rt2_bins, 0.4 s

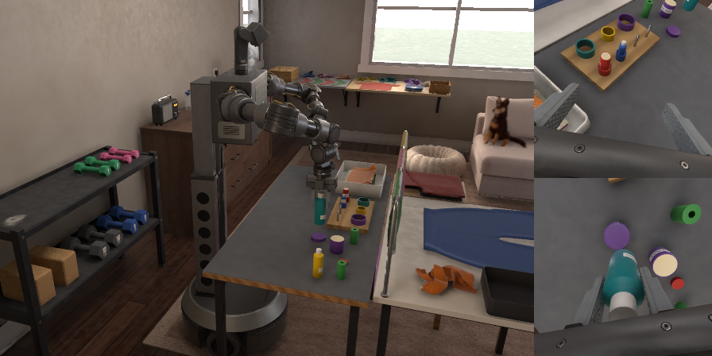R 444 -379 166, 0 0 -100, 99 -14 0, 43. L 434 112 180, 32 -71 -63, -91 -41 0, 107. Base. Camera 524 -2008 906, -16 92 -36, 98 18 1

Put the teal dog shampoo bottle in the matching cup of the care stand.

0 164 182 134 128 128 128 170 128 128 128 128 128 128 6 128 128 128
